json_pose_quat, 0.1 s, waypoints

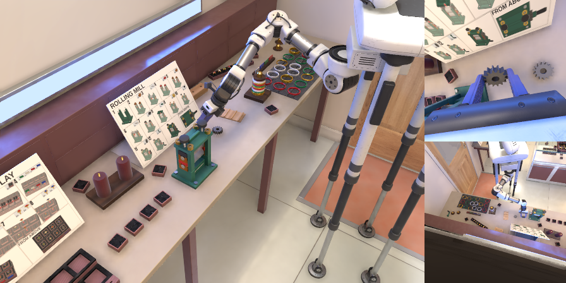R 767 127 117, 50 8 -86, -36 -89 -28, 48. Base. Camera 440 1343 1110, 17 -73 -66, -97 -23 0
{"arm": {"position": [0.767, 0.127, 0.117], "rotation": [0.096, -0.942, 0.214, -0.242], "gripper": 0.048}, "base": [0.000, 0.000, 0.000]}

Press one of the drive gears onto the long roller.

{"arm": {"position": [0.748, 0.150, 0.117], "rotation": [0.197, -0.922, -0.003, -0.333], "gripper": 0.038}}
